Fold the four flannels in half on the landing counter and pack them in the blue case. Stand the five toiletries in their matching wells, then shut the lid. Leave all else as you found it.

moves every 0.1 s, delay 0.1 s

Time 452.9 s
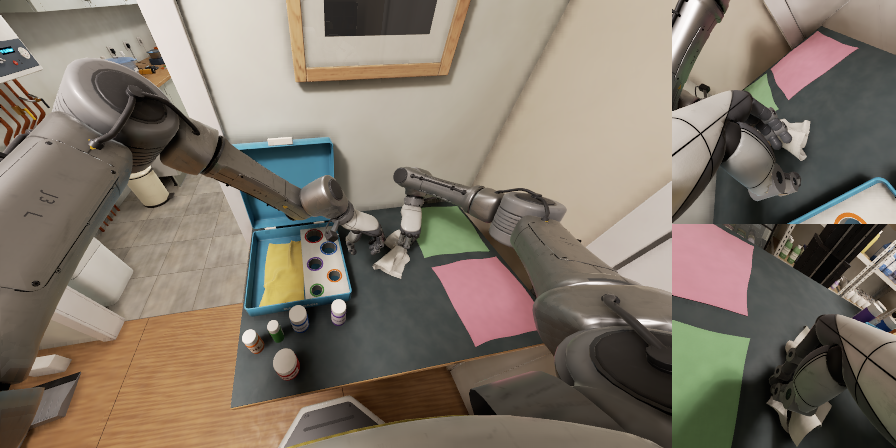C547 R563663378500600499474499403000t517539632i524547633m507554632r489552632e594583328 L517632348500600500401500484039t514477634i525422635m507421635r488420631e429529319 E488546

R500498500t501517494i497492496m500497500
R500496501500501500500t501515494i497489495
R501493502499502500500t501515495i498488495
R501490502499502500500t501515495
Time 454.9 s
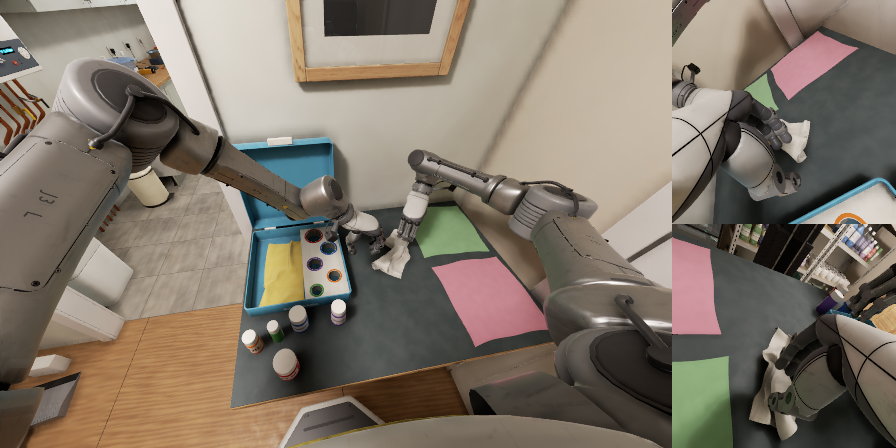C547 R563650380500600499447499415032t515527634i525574635m507574635r489575631e601577326 L517632348500600500401500484039t514477634i525422635m507421635r488420631e429529319 E488546

R497495500500515500500
R497496501500515501500
R496496502500515501500
R496496503500514500500e503498498
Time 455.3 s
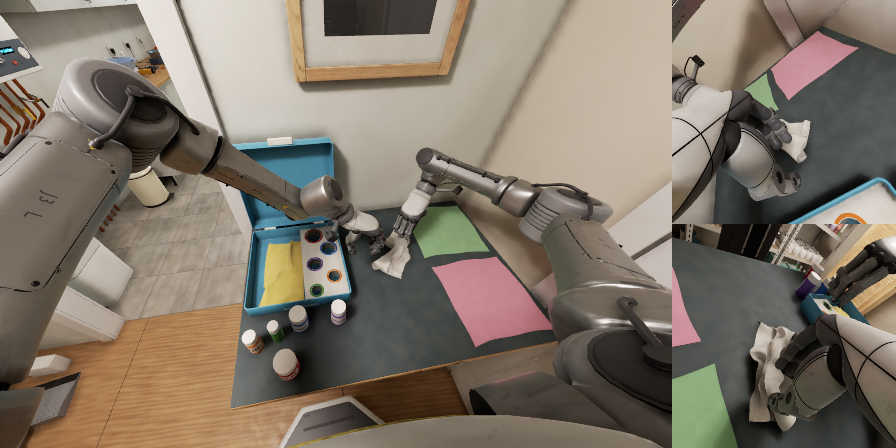C547 R562648381499600498429498430032t515526635i525574635m507574635r489575631e606577323 L517632348500600500401500484039t514477634i525422635m507421635r488420631e429529319 E488546

R495497504501514500500e503497499
R495497506501515500500
R496497506500515500500
R495497506500515501500
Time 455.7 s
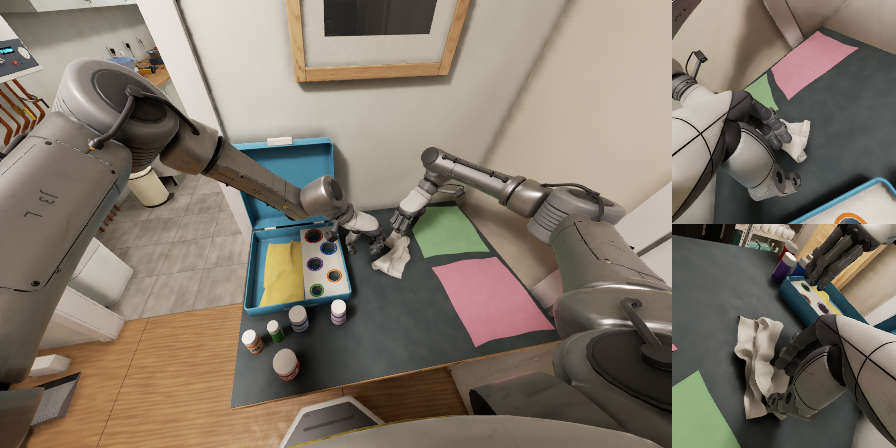C547 R560647384499600499415499448032t515526635i525574635m507574635r489575631e608576322 L517632348500600500401500484039t514477634i525422635m507421635r488420631e429529319 E488546

R494498507501515500500
R495498507501513500500
R496498506500511500500
R496498505500509500500
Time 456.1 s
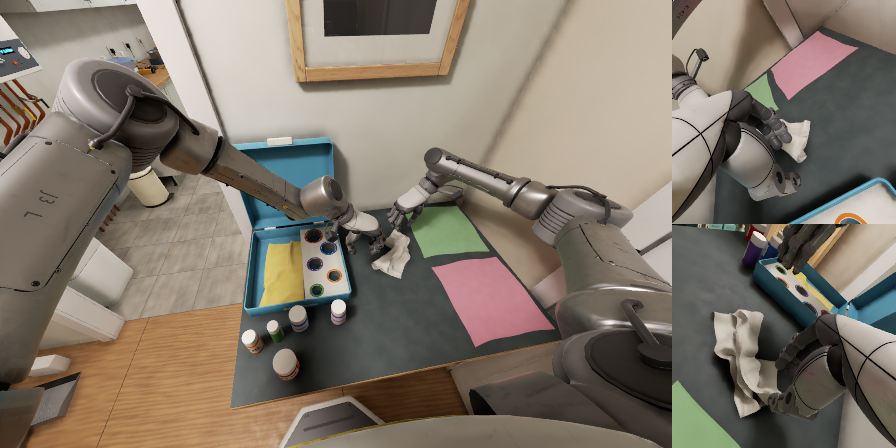C547 R558647387499600499406499467032t515526635i525574635m507574635r489575631e610576320 L517632348500600500401500484039t514477634i525422635m507421635r488420631e428529319 E488546

R497499503501507500500
R498499501
hold
hold
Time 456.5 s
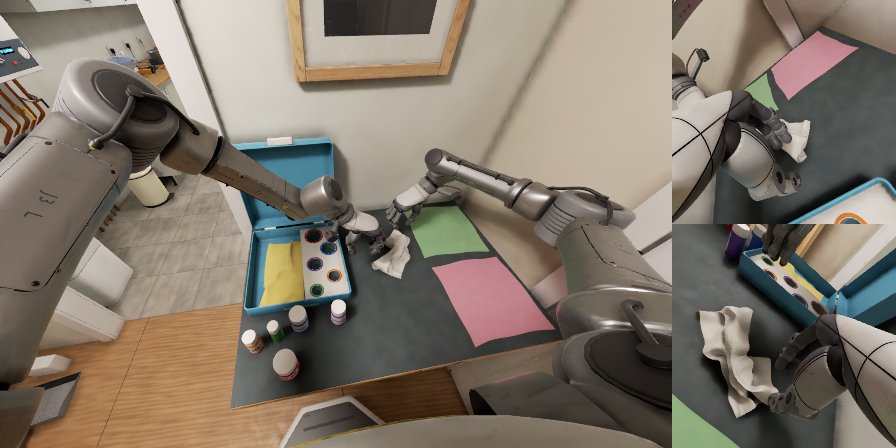C547 R557647389499600500403499475032t515526635i525574635m507574635r489575631e611576320 L517632348500600500401500484039t514477634i525422635m507421635r488420631e428529319 E488546

Rt500502499r500499500 L500499498500498500500t500499500m500501500r500501500
R499499499500499500500i500499500m500499500 L502499497500496500500m500500501r500503500
R499500499500498500500t500501500 L504499496500493499500t500493500i500503500m500502500
R498500499500497500500 L506500496501491499500t500499500i500501500r500501500
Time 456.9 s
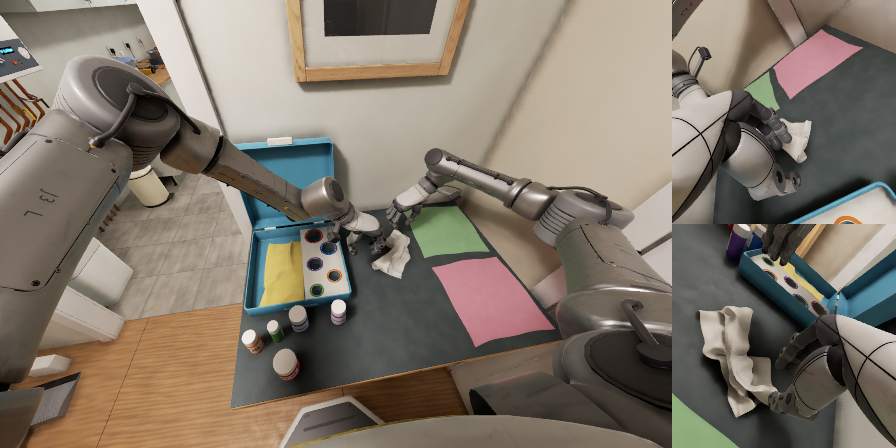C547 R557647389499600499404499474030t515528634i525574635m507574635r489574631e611576320 L518632348500600500402500479038t514476634i525422635m507422636r489422631e429528319 E488546

R497501499500497500500 L508501496501489500500t500498500i500501500r500501500
R497502498500497500500 L509501496501488500500t500491498i500505499m500504499
R498503498500496500500 L510501496501487499500t500498500i500501500m500501500
R499503499500496500500 L510502496500487499500t499503500
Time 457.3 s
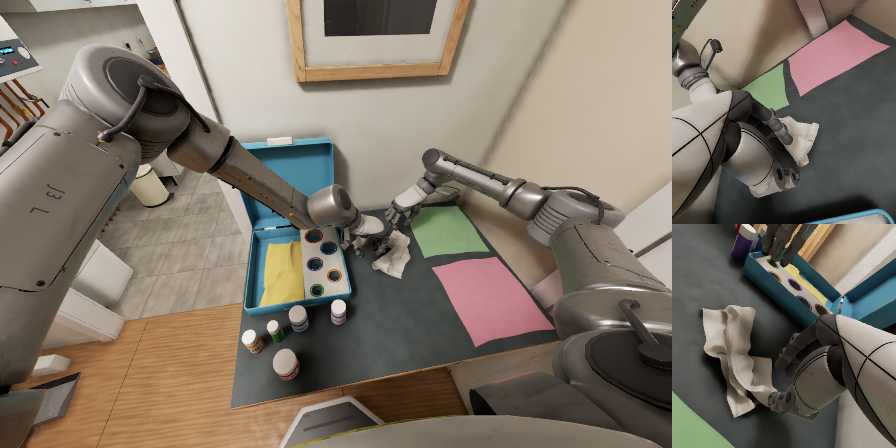C547 R556649389498600499405498469029t515528634i524573635m507573635r489574631e609577321 L522633347501600501407501463027t515469633i525426635m506425635r489424631e434526318 E488546

R498504499500496500500 L510503497501487499500
R498505499500496500500 L510504497501487499500
R498504499500496500500 L511504497501487499500
R499504499500497500500 L511504498501487500500
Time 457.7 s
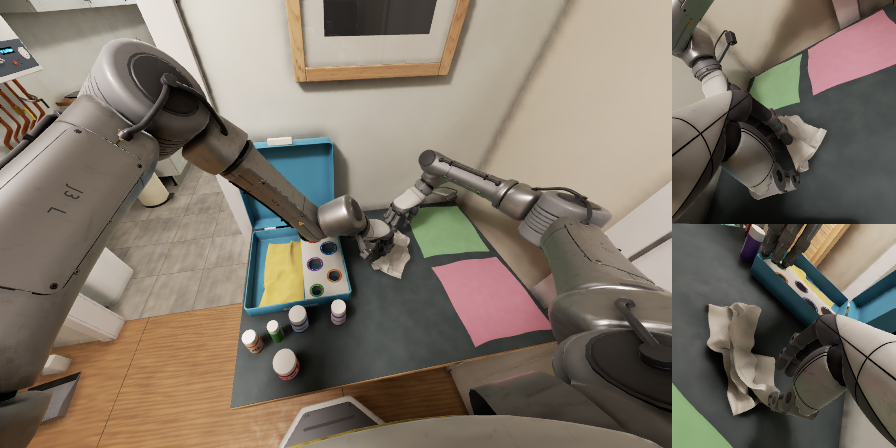C547 R556651389498600499407498463029t515528634i524573635m507573635r489574631e606579323 L527635346502600501417503445034t515474634i525424635m507424635r489424631e441525318 E488546

R498505499501497500500 L511505498501487500500
R498506499501497500500 L512506498501488499500
R499506499 L512507499500489500500
R499506499 L512509500500490500500e521510499
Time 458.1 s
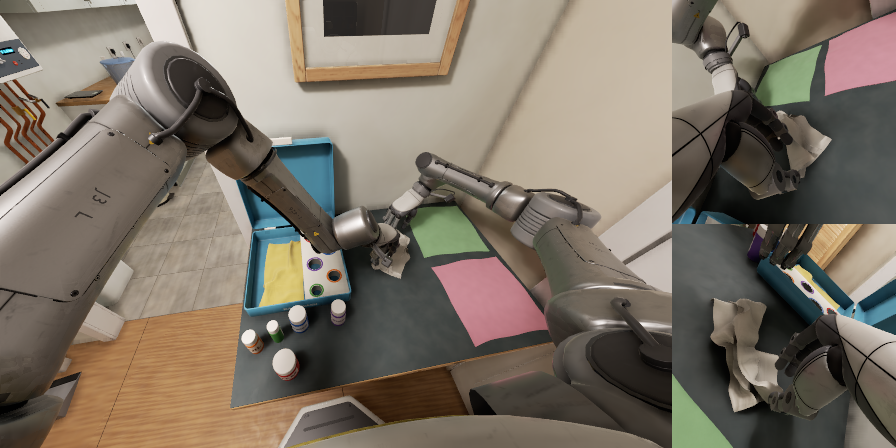C547 R555654390498600499409498459029t515528634i524573635m507573635r489574631e603580324 L532638346502600502429503430034t514475634i525424635m507424635r489424631e450525318 E488546

R499508499 L513512501500490500500e516518501
R499509499 L513515500500491501500e514521501
R498508498e491503506 L511515500500492501500e512524501
R499507498 L510513500500493500500e507524502
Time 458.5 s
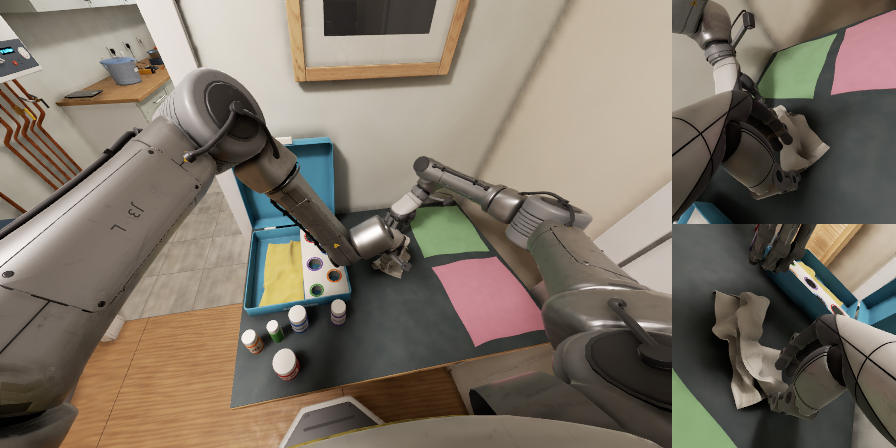C547 R555658390498600499409498459029t515528634i524573635m507573635r489574631e601582324 L538644346501600501440502420034t514475634i525424635m507424635r489424631e458530317 E488546

R499504499 L508509500500494500500e505519501
R499503499 L505507499500496500500e503516501
Le501510501
hold
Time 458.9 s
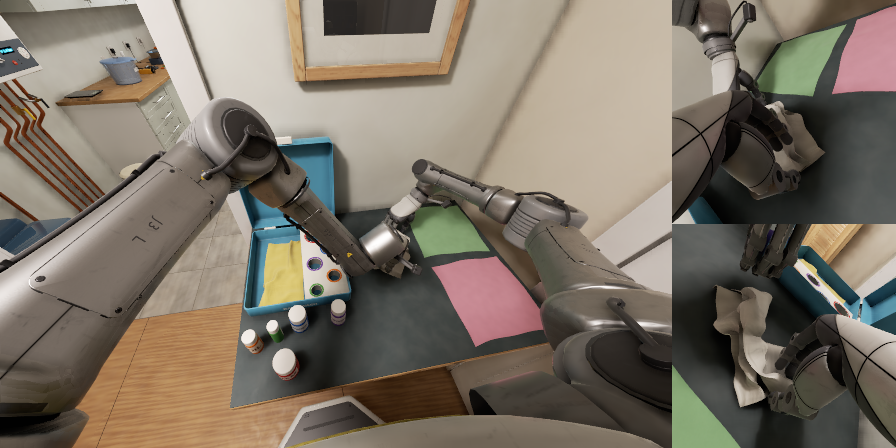C547 R555660390498600499409498459029t515528634i524573635m507573635r489574631e600583325 L541648347501600500446501416034t514475634i525424635m507424635r489424631e460539318 E488546

R499499498 L499499499
hold
hold
Le488516504
Le476531507
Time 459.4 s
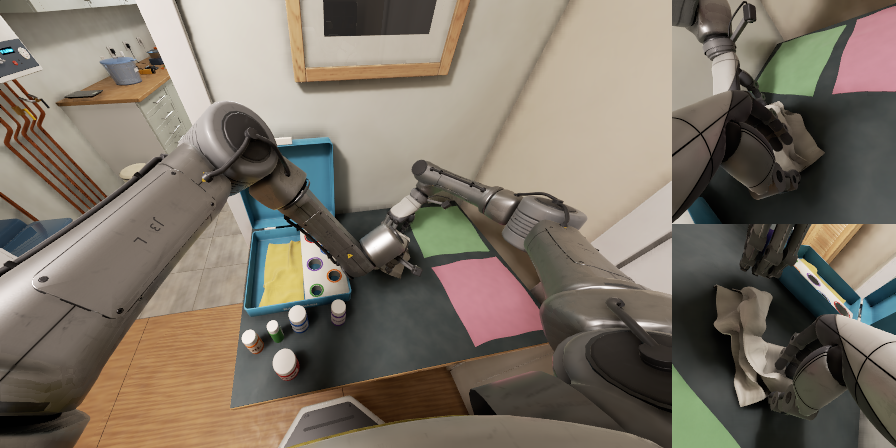C547 R555661390498600499409498459029t515528634i524573635m507573635r489574631e600583325 L541648347501600501446501416034t514475634i525424635m507424635r489424631e460539318 E488546

Le473538505
Le476543503
Le478546500
R500498498 Le478550496
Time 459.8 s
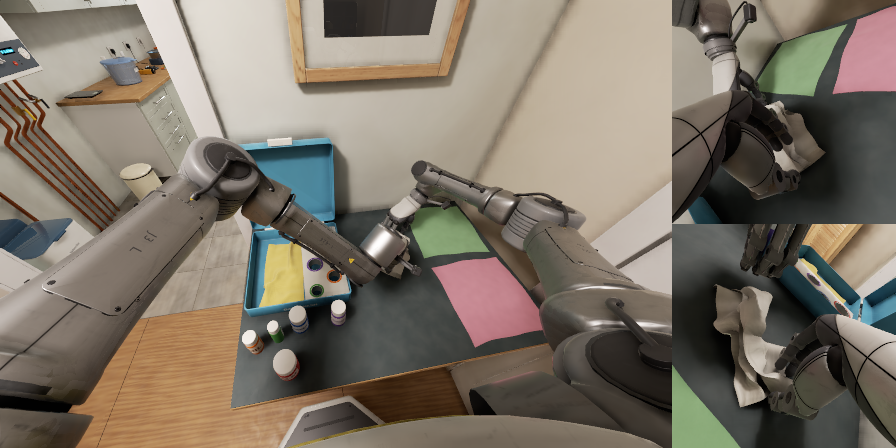C547 R555661390498600499409498459029t515528634i524573635m507573635r489574631e600583325 L542648347501600501446501416034t514475634i525424635m507424635r489424631e449554320 E488546

Le482551492
Le487551489
L499500499e493539490
Le498521494
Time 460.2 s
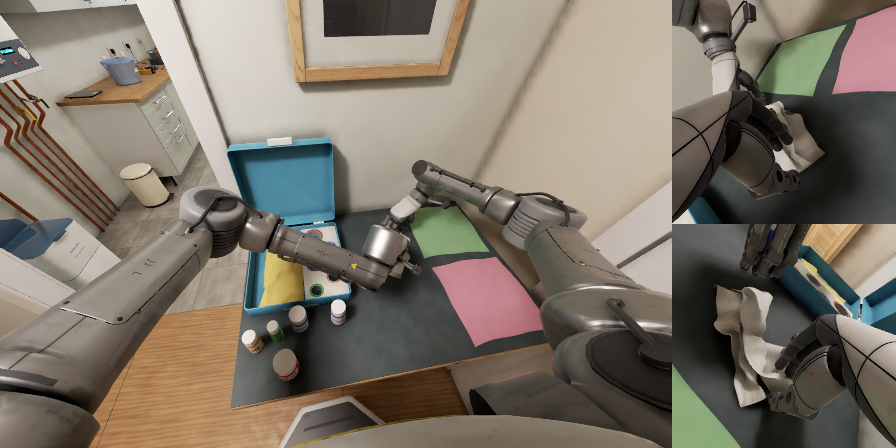C547 R555661390498600500409498459029t515528634i524573635m507573635r489574631e600583325 L541648347501600500446501416034t514475634i525424635m507424635r489424631e440575317 E488546

hold
hold
hold
L499499499500502500500r500501500
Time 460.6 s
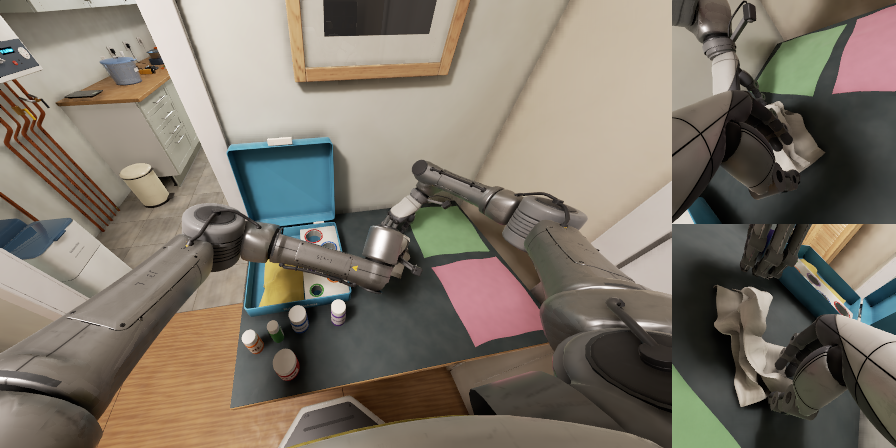C547 R555661390498600499409498459029t515528634i524573635m507573635r489574631e600583325 L541648347501600501446501416034t514475634i525424635m507424635r489424631e439581316 E488546

L499499500500505500500t500497500i500503500m500504500r500504500
L499499500500508500500i500504500m500505500r500505500
L499499500501511500500t500497501i500504500
L500499501501514500500t500497501
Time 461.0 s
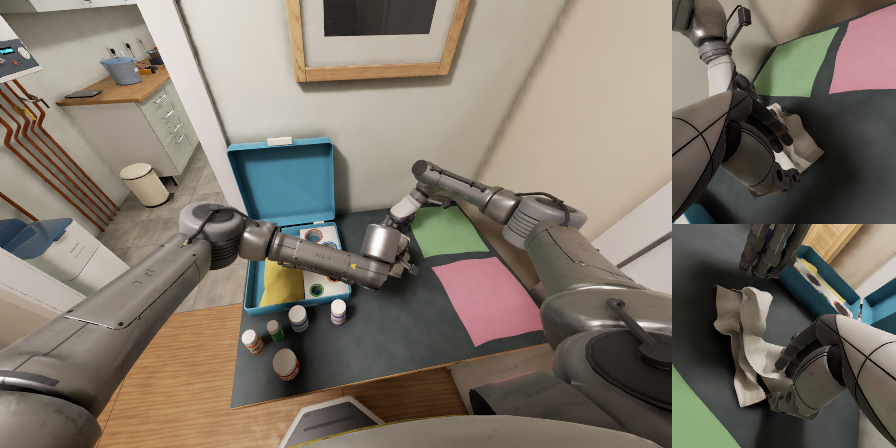C547 R555661390498600499409498459029t515528634i524573635m507573635r489574631e600583325 L541648347501600501440501420029t515472634i525427635m507428635r489427631e438579316 E488546

L500500501500516500500t500498500m500501500
L500500501500516500500t501491498i500506499m500503499
L500500501500516500500t500499500i500501500m500500501
L499501501500517500500i500499500m500499500
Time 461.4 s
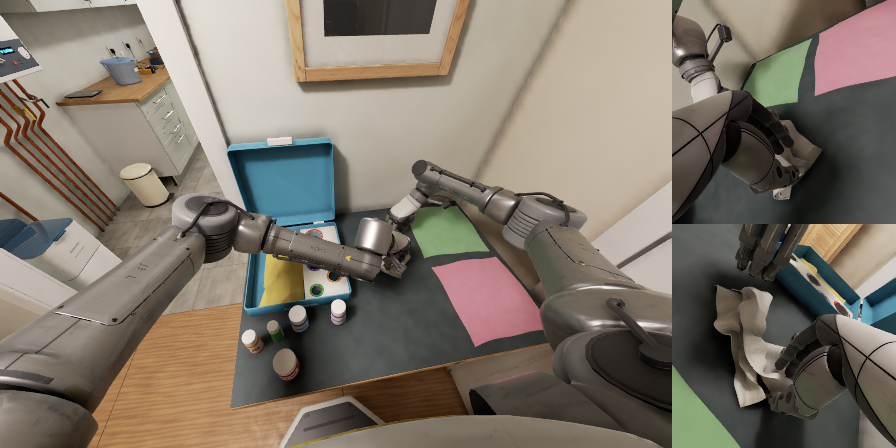C547 R555661390498600499409498459029t515528634i524573635m507573635r489574631e600583325 L542649348500600501423501436021t516468634i525430635m506430635r489429631e437575318 E488546

L499501500499517499500e504480505
L500501500499516499500
L499502501500516500500
L499502500500516500500
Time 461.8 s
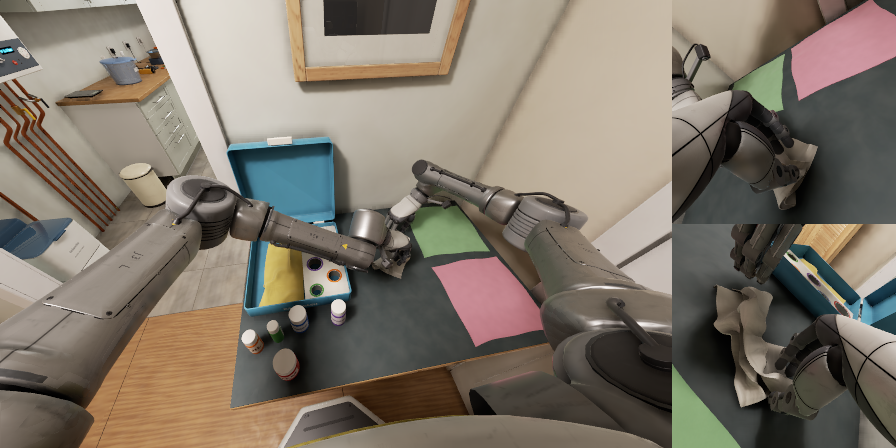C547 R555660390498600499409498459029t515528634i524573635m507573635r489574631e601583325 L542649349501600500410501457023t515469634i525430635m507429635r489429631e438567319 E488546

L499502499500516500500
L499502500500516500500e526468501
L499502502500516500500e525481500
L500502501500516500500
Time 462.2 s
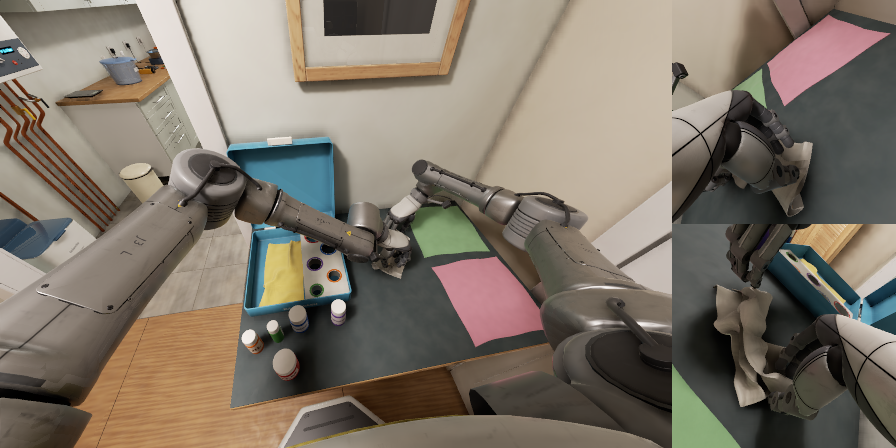C547 R555661390498600499409498459029t515528634i524573635m507573635r489574631e600583325 L542652350501600500402501481023t515469634i525430635m507429635r489429631e445556320 E488546

L500503497500516500500
L498504497500514500500
L497505498500512500500
L499508498500508500500
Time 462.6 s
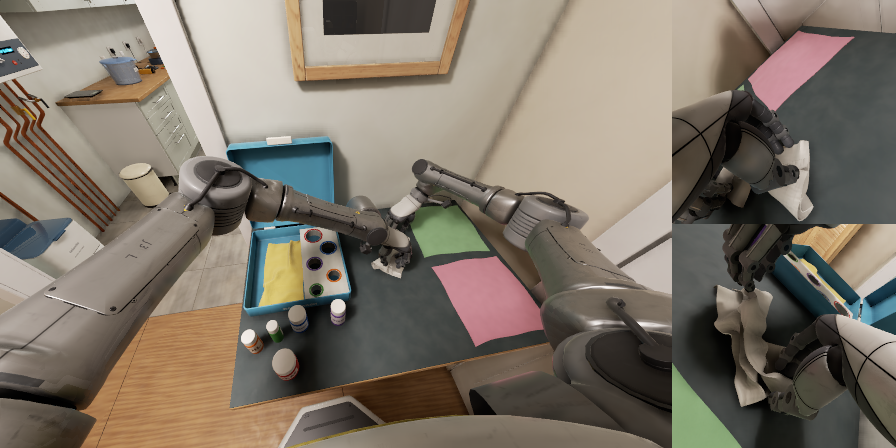C547 R555660390498600499409498459029t515528634i524573635m507573635r489574631e601583324 L542653351502600500400502504023t515469634i525430635m507429635r489429631e446561320 E488546

L499512498500504501500
L499512499500502501500e508514496
L499511499500502500500e508513496
L499509499
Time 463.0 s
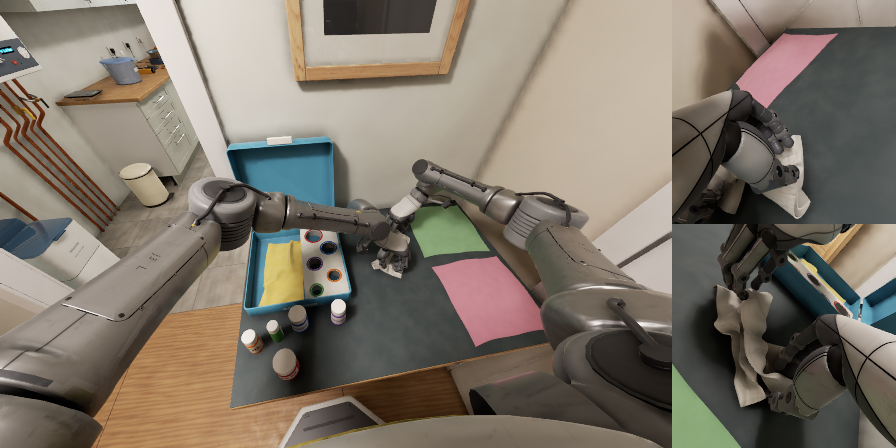C547 R555660390498600499409498459029t515528634i524573635m507573635r489574631e601583324 L542658351501600499401501512023t515469634i525429635m507429635r489429631e447569318 E488546

L499506499501501500500
L499502499
hold
hold
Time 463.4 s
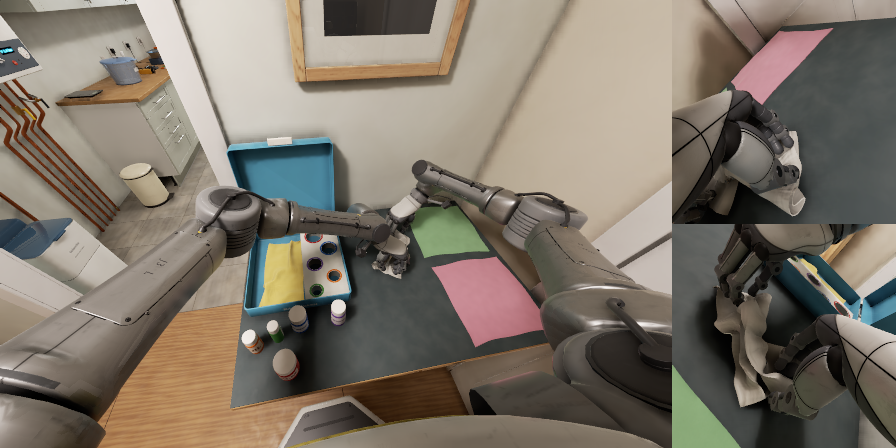C547 R555661390498600499409498459029t515528634i524573635m507573635r489574631e600583324 L542661351501600500401501514023t515469634i525429635m507429635r489429631e449572318 E488546

hold
hold
hold
L499498498
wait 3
R499499498 L499499499
R499500498 L499500499
L499500498
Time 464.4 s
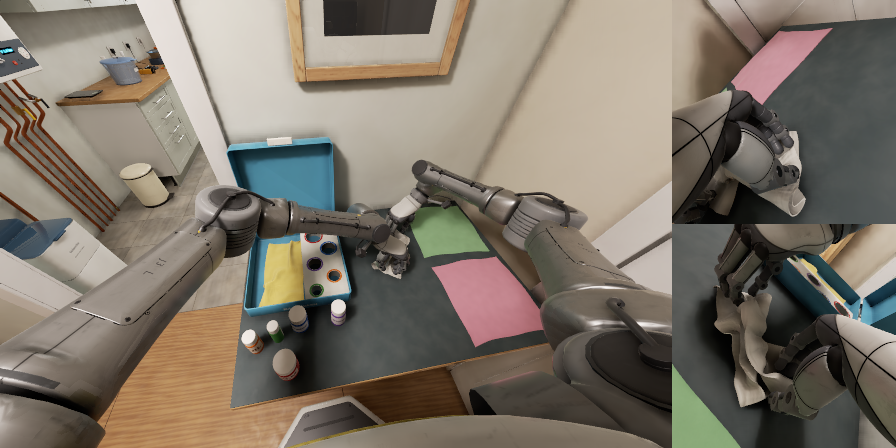C547 R555661390498600499409498459029t515528634i524573635m507573635r489574631e600583325 L542661351501600500401501514023t515469634i525429635m507429635r489429631e448572318 E488546

hold
hold
Rt500502500i500499500m500499500r500498500 Lt500498500m500501500r500502500
Rt501505500i500496500m500496500r500495500 Lt501494500i500504500m500504500r500505500
Rr500495500 Lr500505500
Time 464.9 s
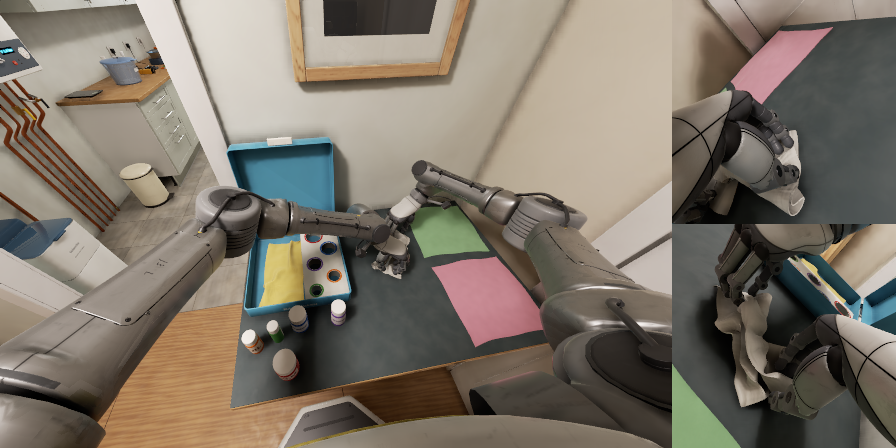C547 R555661390498600499409498459028t515529634i524573635m507573635r489573631e600583324 L542662351501600500401501514022t515468634i525430635m507430635r489430631e448572318 E488546

Rt501504500i500496500m500496500r500495500 Lt501495500i500504500m500504500r500505500
Rt501504500i500496500m500496500r500495500 Lt501495500i500504500m500504500r500505500
Rt501504500i500496500m500496500r500495500 Lt501495500i500504500m500504500r500505500
Rt501504500i500496500m500496500r500495500 Lt501495500i500504500m500504500r500505500
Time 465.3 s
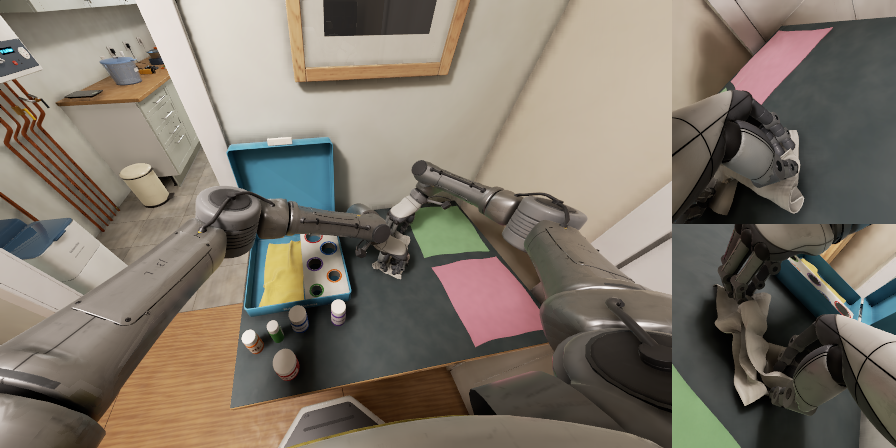C547 R555661390498600499409498459016t516535634i525567635m507567635r489566631e600583325 L542662351501600500401501514010t516462635i525435635m506435635r489437631e449572318 E488546

Rt501504500i500496500m500496500r500495500 Lt501495500i500504500m500504500r500505500
Rt501504500i500496500m500496500r500495500 Lt501495500i500504500m500505500r500505500
Rt501504500i500495500m500496500r500495500 Lt501494500i500505500m500505500r500506500
Rt501504500i500495500m500496500r500495500 Lt501494500i500505500m500505500r500506500
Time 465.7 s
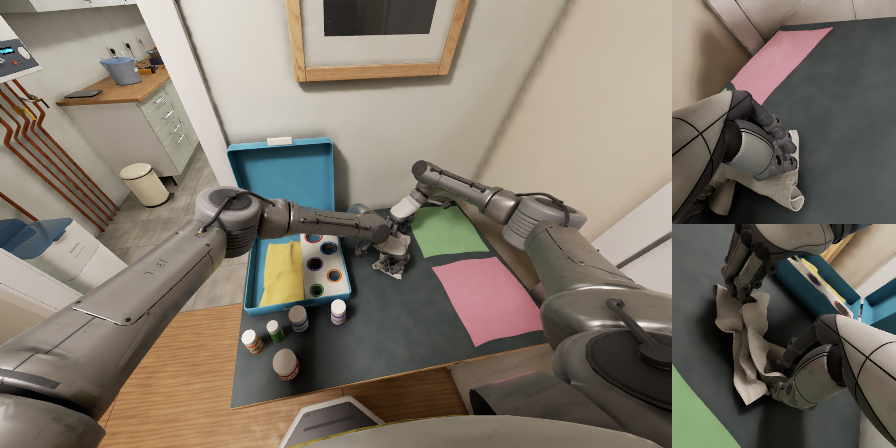C547 R555661390498600499409498459006t517540634i525562635m507562635r489560631e600583325 L542661351501600500401501514001t517457635i525440635m507440635r489443632e449572318 E488546

Rt501504500i500495500m500496500r500495500 Lt501493499i500506500m500506500
Rt501504500i500495500m500495500r500495500 Lt501496499i500507499m500507499
Rt501504500i500494500m500495500r500496500 Lt501494498i499505498m500503498
Rt501506500i500493499m500495500 Lt502484495i498507497m499505497
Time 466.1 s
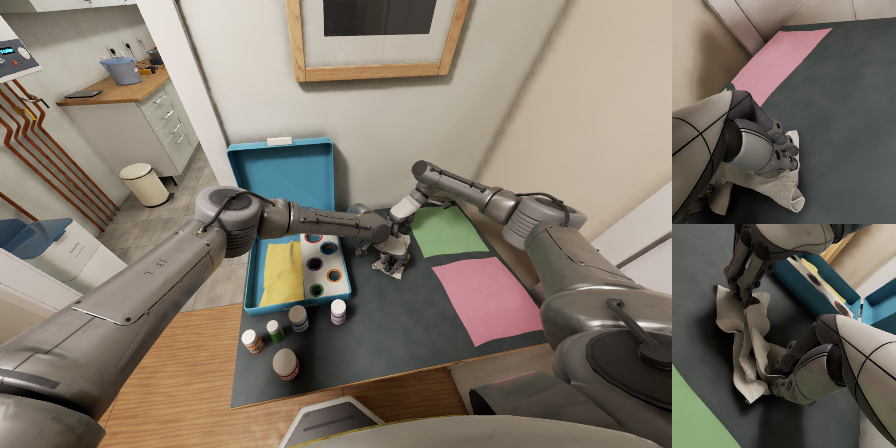C547 R555661390498600499409498459000t517542635i525558636m507557636r489553632e600583325 L542661351501600500401501514000t517458636i526444636m507443637r489448632e448572318 E488546

Rt501503499m500494499 Lt503476492i497510496m499507496
Rt502512496i498492497m500496498 Lt503472489i497514494m499508496
Rt503522493i497489496m499493497 Lt503473490
Rt504529489i496486494m499492495 Lt503474490i496514494
